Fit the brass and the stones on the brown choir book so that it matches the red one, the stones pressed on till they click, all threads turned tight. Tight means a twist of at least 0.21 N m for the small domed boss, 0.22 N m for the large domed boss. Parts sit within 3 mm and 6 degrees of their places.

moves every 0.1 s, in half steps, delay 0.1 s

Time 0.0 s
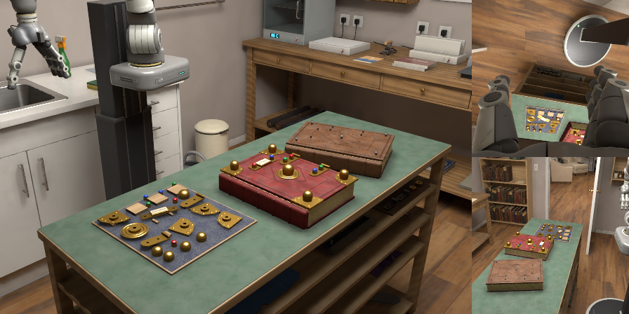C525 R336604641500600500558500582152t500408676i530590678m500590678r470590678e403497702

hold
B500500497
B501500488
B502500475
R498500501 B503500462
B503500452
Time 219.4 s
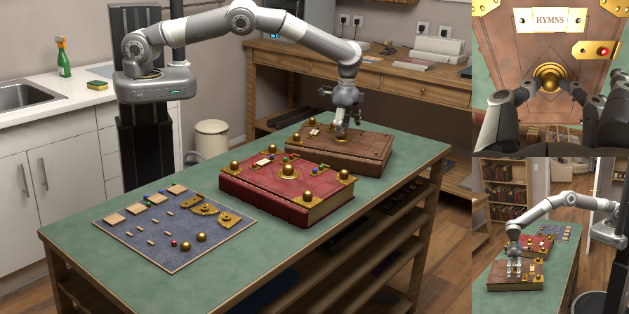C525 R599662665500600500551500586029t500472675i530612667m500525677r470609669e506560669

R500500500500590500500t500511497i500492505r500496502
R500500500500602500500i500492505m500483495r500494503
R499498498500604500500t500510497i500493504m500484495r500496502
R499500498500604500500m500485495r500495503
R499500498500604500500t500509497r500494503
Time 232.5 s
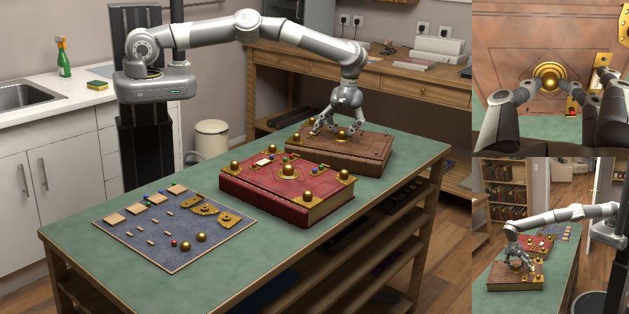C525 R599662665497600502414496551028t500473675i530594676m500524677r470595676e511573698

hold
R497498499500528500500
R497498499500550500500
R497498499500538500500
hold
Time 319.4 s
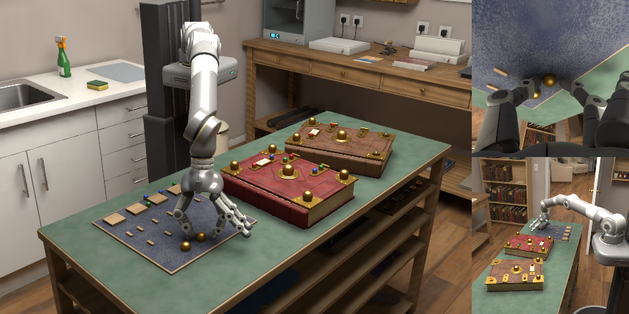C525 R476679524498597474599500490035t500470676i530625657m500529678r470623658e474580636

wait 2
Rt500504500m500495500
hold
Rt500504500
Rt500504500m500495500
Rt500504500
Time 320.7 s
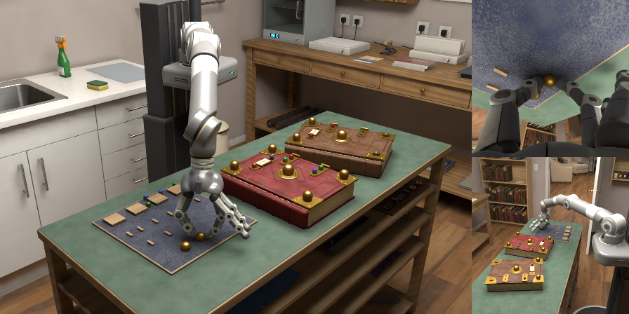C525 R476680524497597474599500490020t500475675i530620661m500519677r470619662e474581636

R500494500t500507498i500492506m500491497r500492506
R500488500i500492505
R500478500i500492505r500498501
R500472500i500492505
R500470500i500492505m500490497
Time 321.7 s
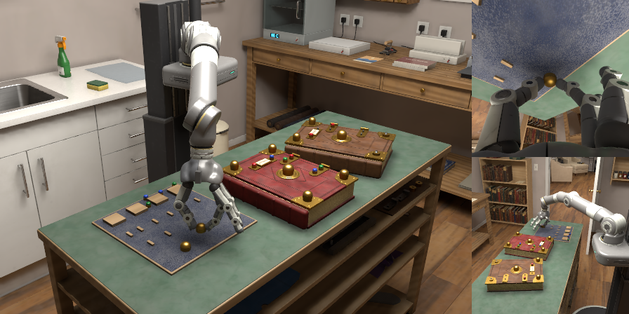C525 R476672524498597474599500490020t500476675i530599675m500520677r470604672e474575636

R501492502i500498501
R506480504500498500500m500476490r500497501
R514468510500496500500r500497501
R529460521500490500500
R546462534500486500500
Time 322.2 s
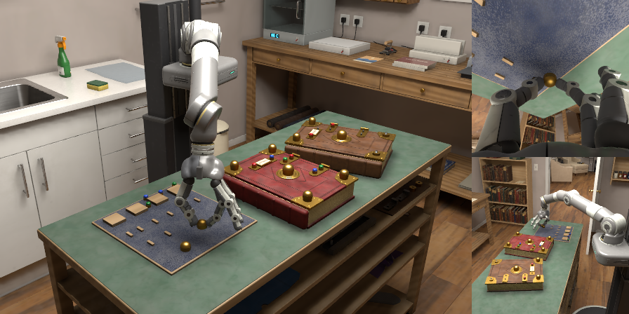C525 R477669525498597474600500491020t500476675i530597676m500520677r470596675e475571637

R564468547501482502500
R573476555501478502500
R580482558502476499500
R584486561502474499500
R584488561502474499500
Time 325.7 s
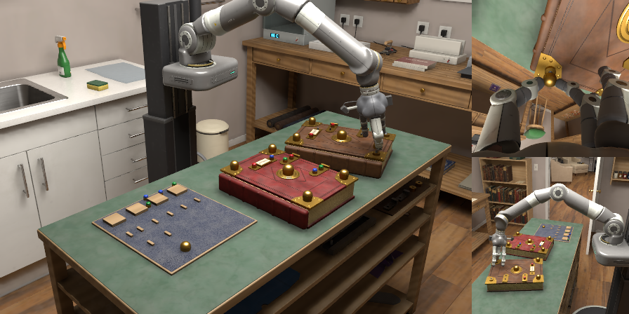C525 R621657628525597496513500599020t500476675i530597676m500520677r470595676e527545674

hold
R500502500
R500506500
R500510500
R498512501
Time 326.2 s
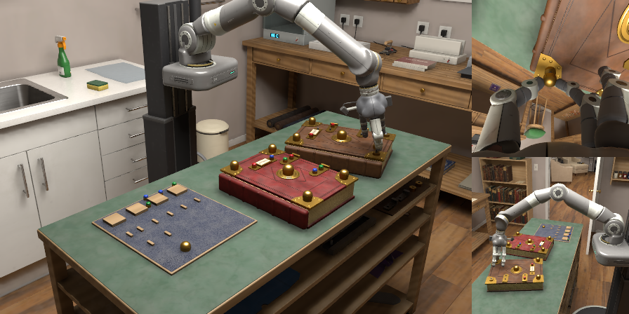C525 R621658628525597496513500599020t500476675i530597676m500520677r470595676e527545674

R498510501
R500508500
R500506500500506500500
R501504502500520500500
R501500502500534500500
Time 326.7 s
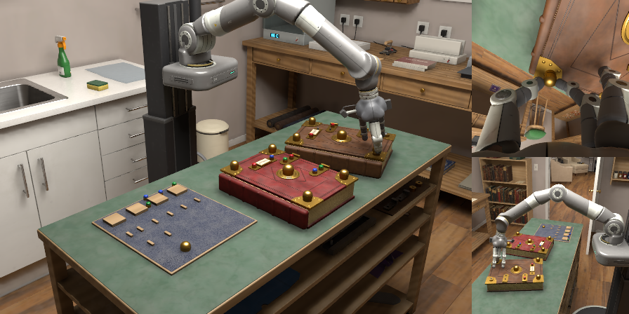C525 R621660628525597496515500599020t500476675i530597676m500520677r470595676e528547674

R501500502500538500500
R501502502500538500500
R501500502500538500500
R501500502498538501500
R501502502498540501500
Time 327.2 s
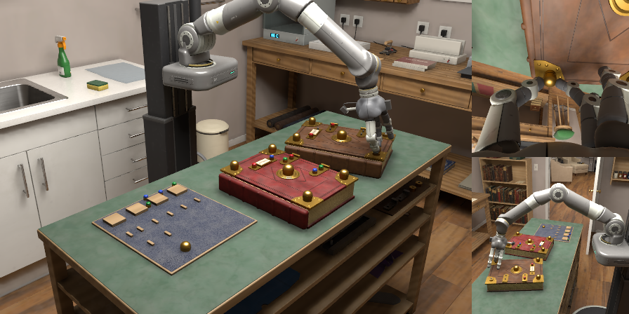C525 R621660628523597488547499588020t500476675i530597676m500519677r470595676e532544681

R501500502500540500500
R500500500500538500500
R500500500500538500500
R500500500498538501500
R500500500499532503500
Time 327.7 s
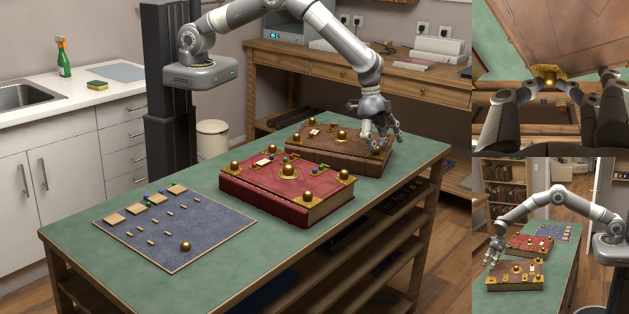C525 R621660628517597480576499564020t500476675i530597676m500519677r470595676e537545689

R500500500501516502500
R500500500500504500500
hold
hold
Rt500510497m500486495r500499500
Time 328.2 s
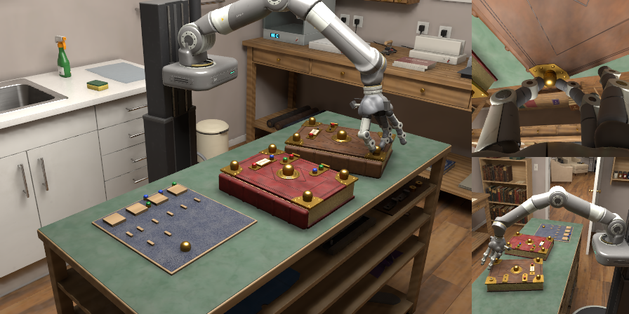C525 R621660628514597478585500552020t500476675i530597676m500519677r470595676e540546692

Rt500502499m500497499r500499500
Rt500499500m500501500r500501500
R500502500t500497500m500502500r500501500
Rt500496500m500503500
Rm500503500
Rt500497500m500503500
Rt500499500i500509495m500503500r500509495
R500498500503496501500t500499500i500516490r500517491
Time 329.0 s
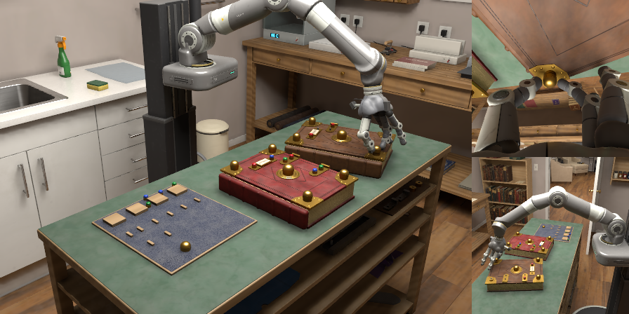C525 R621661628514597478585500553029t500472676i530597676m500524678r470596676e540546692

R499498498506484504500i500520487m500502500r500520488
R499500498506474506500i500516489r500517488
R499502498509470507500i500512491r500512490
R499502498509470507500i500508494r500508493
R501500497509472507500i500505496r500505496
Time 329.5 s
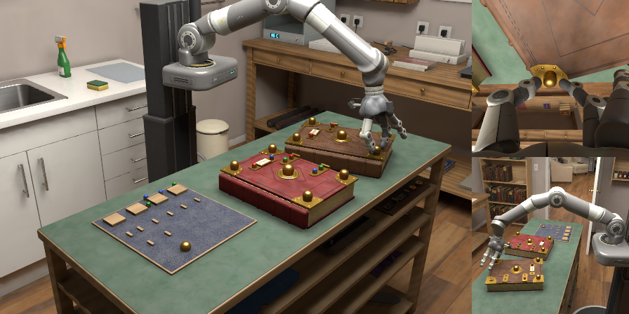C525 R621661628512598485575501566033t500471676i530619661m500527678r470619661e539549687

R501500497509472507500r500503498
R499500498507470508500i500501499
R502500499505470509500
R502500499506472511500
R502500499506472511500i500502498
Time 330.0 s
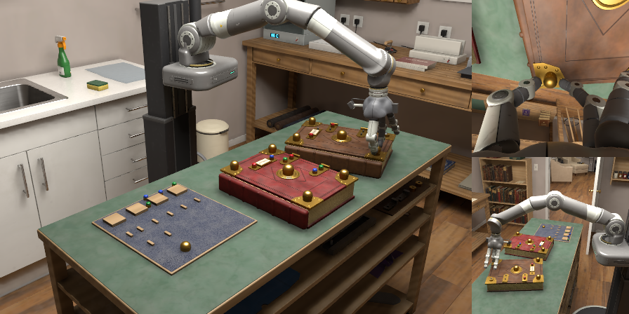C525 R621661628508600495553500585033t500471676i530624658m500527678r470625657e538556681

R502502499506470511500
R500502500505476509500
R500500500503488503500
hold
hold
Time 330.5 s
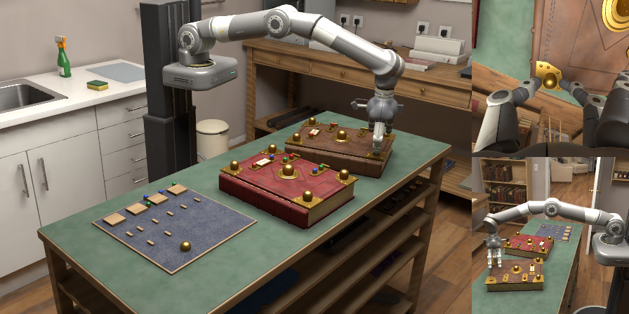C525 R621661628500600501533499594033t500471676i530623659m500527678r470625657e541566679

hold
Rt500504500i500502498m500496500
hold
Rt500504500m500496500
Ri500502498m500497499
Rt500507498i500499501m500489497r500497503
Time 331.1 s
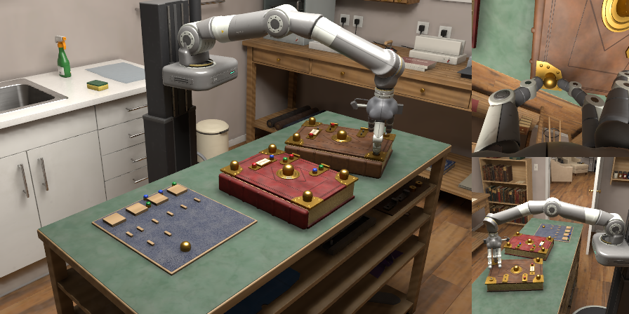C525 R621661628501600500533499594025t500474676i530622659m500523678r470625657e541565679

Rt500512496i500496504m500482493r500493506
R500500500500504500500t500513495i500492506m500480492r500491507
R500500500500512500500t500514495i500491507r500492506
R500500500498532501500i500492506m500481493r500492506
R500500500498566501500i500492505r500492505
R500500500500592500500i500494504r500492505
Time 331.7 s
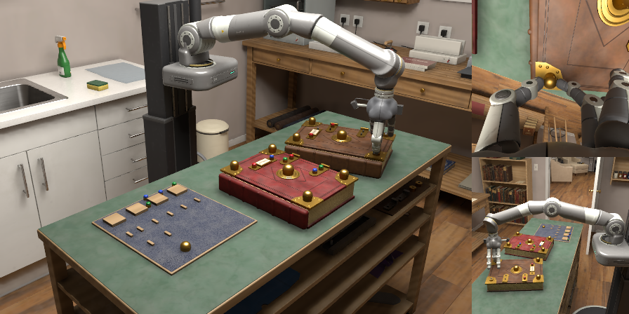C525 R621661628501600500544500590021t500476675i530613667m500521677r470614666e541565679

R500500500502602499500i500495503r500492505
R500500500500604500500i500494503r500492505
R500500500500604500500r500492505
R502500499500602500500i500495502r500494503
R502500499500602500500i500495502
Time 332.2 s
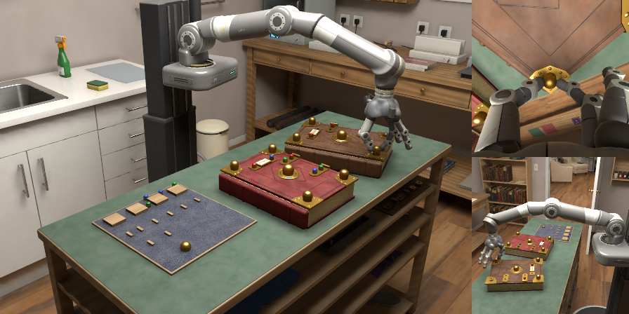C525 R621661628500600500599500517021t500476675i530602673m500521677r470602674e543566682

R502500499500602500500i500494503r500498501
R502500499500602500500i500495502r500497501
R502500499500602500500
R500500500500602500500
R500500500500602500500
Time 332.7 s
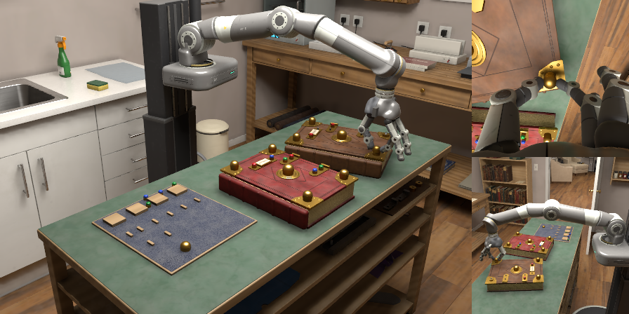C525 R621661628500600500569500428021t500476675i530595676m500520677r470596676e545567685

R501500497500602500500
R501500497500602500500t500513496m500482494r500499500
R499500498500604500500
R500500500498602501500
R500502500498602501500t500511496m500485494
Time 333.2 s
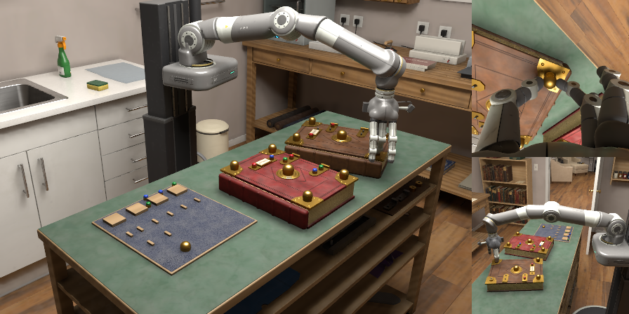C525 R621661627500600500478500403021t500476675i530594676m500520677r470594676e547569687

R499502498500602500500t500509497m500488496
R499502498500602500500t500507498m500491497e507510514
R499502498500602500500t500506498m500492497
R499502498498602501500t500505499m500493498
R499502498498604501500t500505498
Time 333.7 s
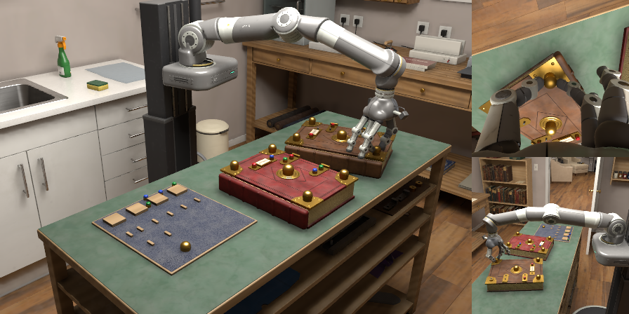C525 R621661628500600501407500464022t500476675i530594676m500521677r470594676e549571691

R500502500500604500500t500506498m500491497
R500502500500586500500
R500502500500546500500
hold
Rm500490497
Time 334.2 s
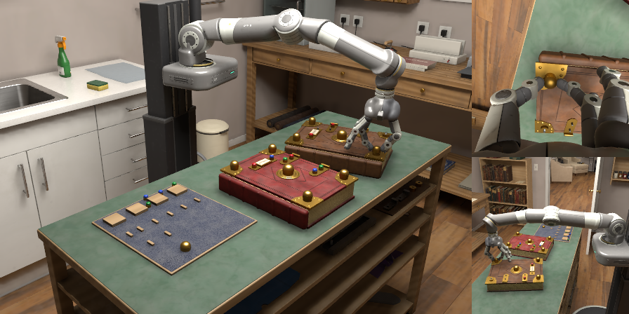C525 R621661628500600500409500541022t500476675i530594676m500522678r470594676e550573693

hold
Rt500504499m500494498
Rt500501500m500499500
Rt500499500m500501500
Rt500497500m500502500
Rt500496500m500503500
Rt500496500m500504500
Rt500497500i500502499r500502499
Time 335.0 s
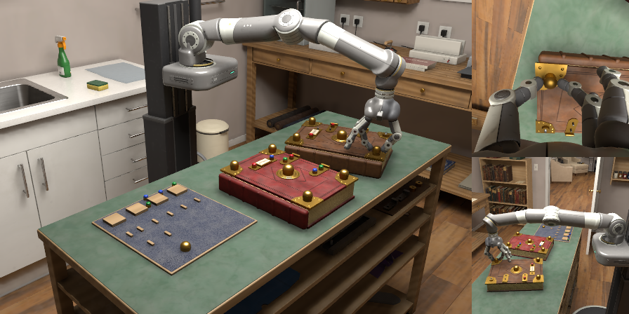C525 R621661628500600500409500542027t500474676i530594676m500524678r470594676e550573693

Rt500497500i500515492m500503500r500515493
Ri500520489r500517491
Ri500517490r500519488
R500500500500484500500i500514490r500515489
R498500501500446500500i500511491r500513490
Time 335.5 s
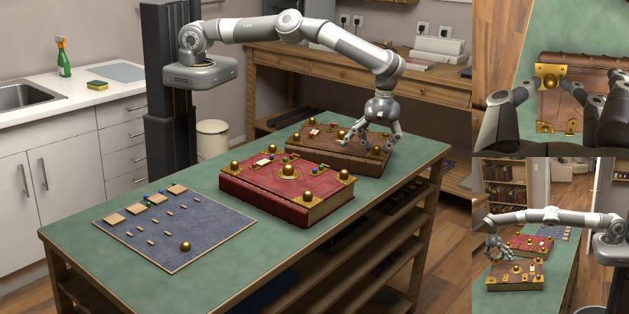C525 R621661628500600501409500541035t500470676i530612667m500528678r470611668e550573693

R498500501499414498500i500509493
R500500500499402498500r500505496
R500500500500400500500
R498500501500400500500
R500498500500400500500
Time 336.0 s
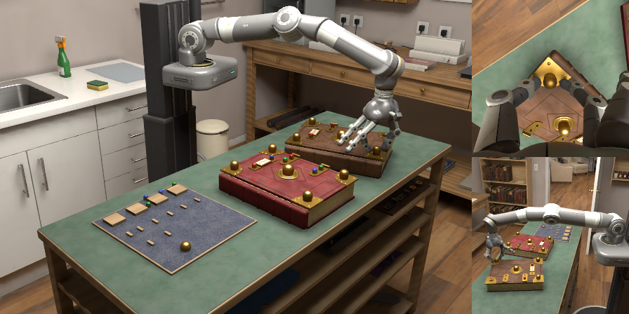C525 R621662628500600500405500468035t500470676i530624657m500528678r470624657e549570691

R500498500500400500500
R498502501502402499500
R498502501502402499500
R500498500500402500500
R500498500500402500500
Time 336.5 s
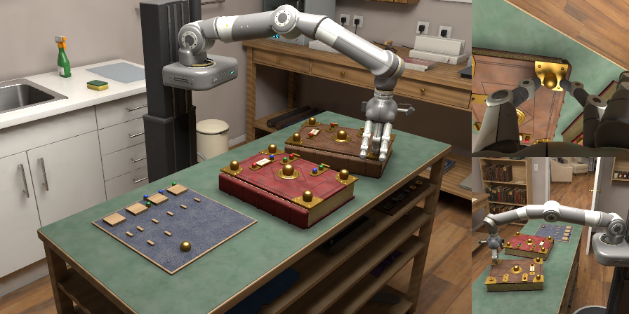C525 R621662628500600501471501404035t500470676i530624657m500528678r470625657e547568688

R500500500500400500500
R499500498500400500500
R500500500500402500500
R501500502502402499500
R500500500500400500500
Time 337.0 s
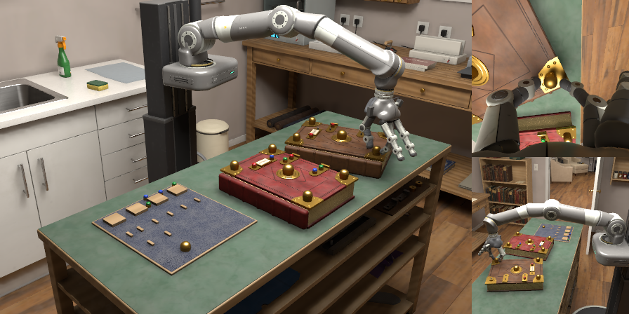C525 R621661628500600500561500421035t500470676i530624657m500528678r470625657e545567685

R499500498500400500500
R500498500500402500500
R500500500500402500500
R501500502500402500500
R500500500500402500500
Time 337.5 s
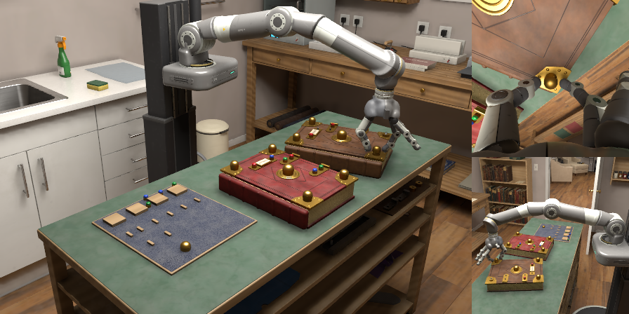C525 R621661628500600500600500505035t500470676i530624657m500528678r470625657e543566682

R499498498500400500500
R500500500500400500500
R500500500500418500500
R498500501500456500500
hold
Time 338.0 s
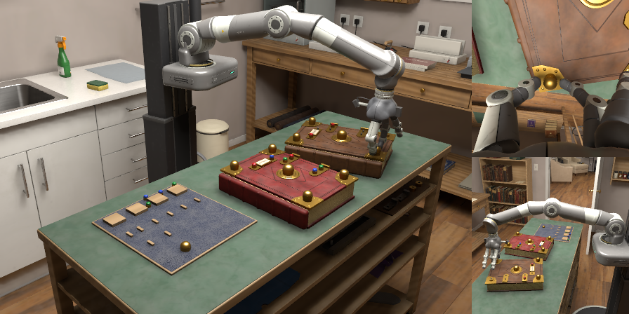C525 R621662628500600500558500581035t500470676i530624657m500528678r470625657e541566679

hold
hold
Rt500505500m500495500
hold
hold
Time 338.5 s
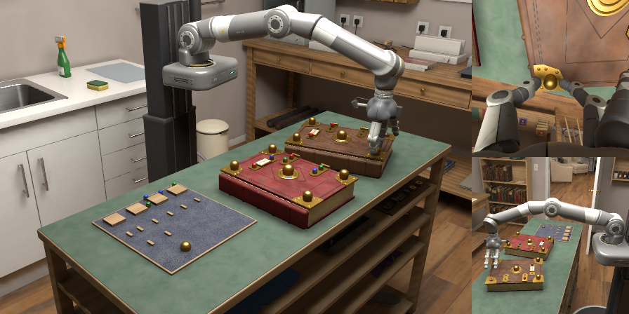C525 R621662628500600500554500584031t500471676i530624657m500526678r470625657e541566679

Rt500501500
Rt500506498i500497503m500491497r500496503
Rt500511496i500493506m500483494r500493506
Rt500514495i500493506m500479492r500493506
Ri500492506r500492506
R500498500500504500500i500492506r500492506
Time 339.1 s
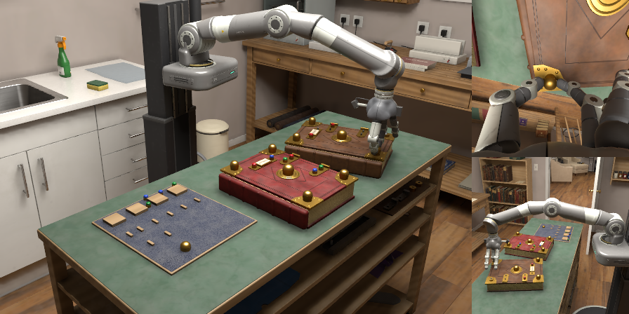C525 R621662628500600500554500584022t500476675i530619662m500521677r470619662e541566679

R500498500500512500500i500492506r500492506
R500498500500532500500i500492505r500492505
R500498500500566500500i500492505r500492505
R500498500500594500500r500492505
R499498498500602500500i500493504r500492505e514504516
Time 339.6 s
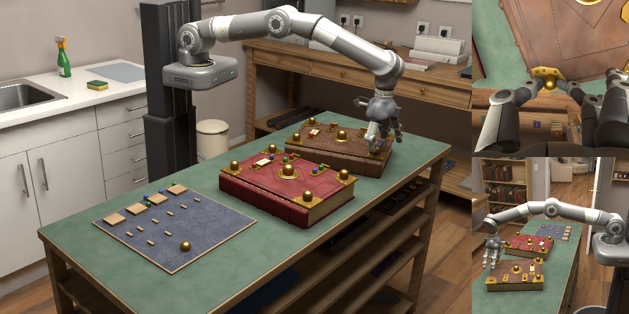C525 R621662628500600500575500566022t500476675i530607671m500521677r470607670e541566680

R499498498500604500500
R499498498498604501500
R497500499500602500500i500497501m500480492
R497500499500602500500
R497498499500604500500i500497501
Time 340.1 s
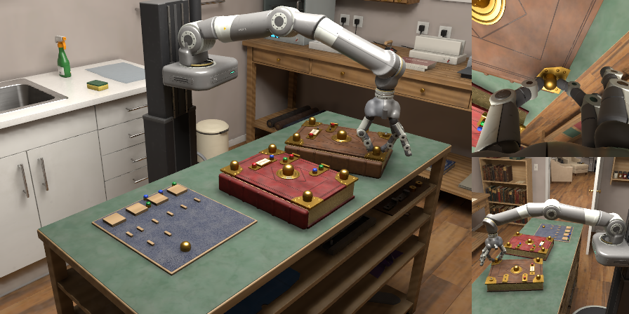C525 R621662628500600500597500474022t500476675i530600674m500521677r470599675e544567684

R498498501500604500500i500496501
R498500501500602500500
R496500501500602500500
R496498501500604500500
R496500501500604500500
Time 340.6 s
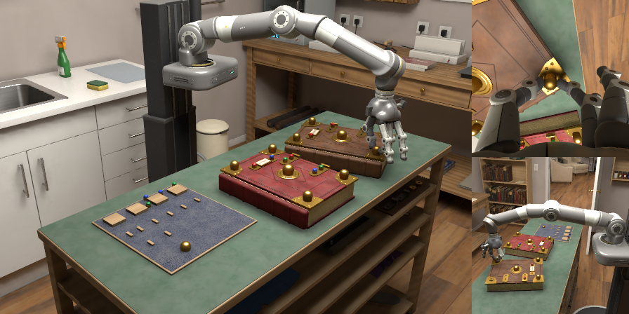C525 R622662628500600500532500405022t500476675i530594676m500522677r470599675e546567687

R496500501500602500500
R496498501500602500500
R496500501500604500500
R497500503500604500500
R497500503500602500500
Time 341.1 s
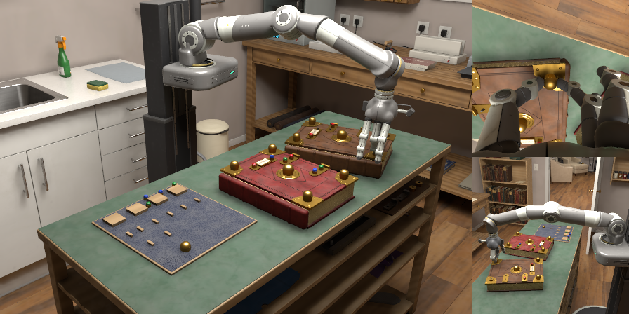C525 R622662627501600500439500421022t500476675i530594676m500521677r470599675e548568690

R499500503500602500500
R499500503500604500500
R499500503502604499500
R499500503502602499500
R499500503501602502500
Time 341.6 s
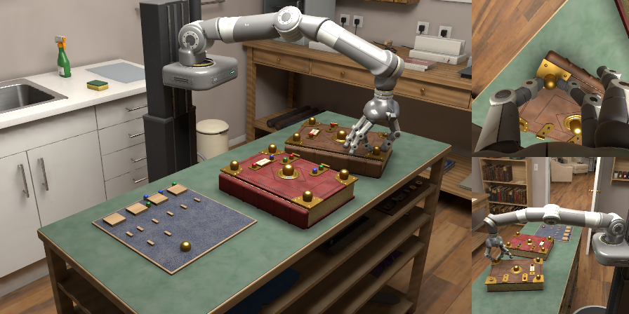C525 R621662627501600500400501508021t500476675i530594676m500521677r470599675e550571693

R499500503501586502500
R501500502500546500500
hold
hold
Rt500510497m500483494
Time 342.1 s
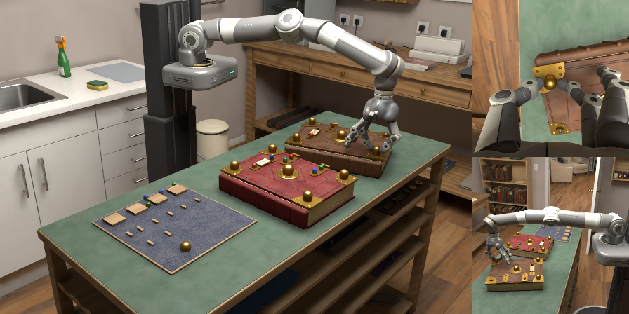C525 R621662627500600500422501563022t500476675i530594676m500521677r470599675e551573695

R501498502500500500500t500504499m500493498
Rt500499500m500501500
Rt500498500m500502500
R501500502t500497500m500503500
Rt500497500m500503500
